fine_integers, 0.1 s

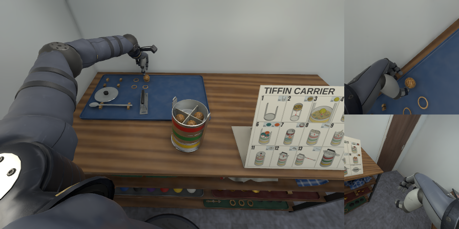R 208 -550 323, 35 -1 -94, 80 -52 30, 26, tips 15 26 124, 24 67 125, 6 67 125, -10 40 66, -21 39 59. L 690 543 74, 0 0 -100, -93 -36 0, 24, tips 15 -19 124, 15 -74 125, 6 -44 74, -10 -40 66, -22 -39 60. Head 30 49. Camera 118 39 542, 57 33 -75, 50 -87 0
20780,-54975,32320,25518,14242,4496,2614,1506,2578,12396,2404,6675,12538,600,6708,12502,-1009,4023,6613,-2120,3887,5918,69048,54254,7400,-25925,17706,-28,2423,1496,-1945,12440,1495,-7382,12499,590,-4355,7386,-975,-4022,6594,-2162,-3906,5971,5199,8487

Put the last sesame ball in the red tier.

20795,-54993,32308,25513,14261,4496,2612,1504,2538,12378,2438,6622,12533,615,6681,12577,-1012,4027,6596,-2120,3921,5896,69066,54223,7031,-25937,17675,-32,2500,1489,-1752,12440,1482,-7576,12496,580,-4396,7349,-976,-4016,6510,-2128,-3922,5923,5195,8486
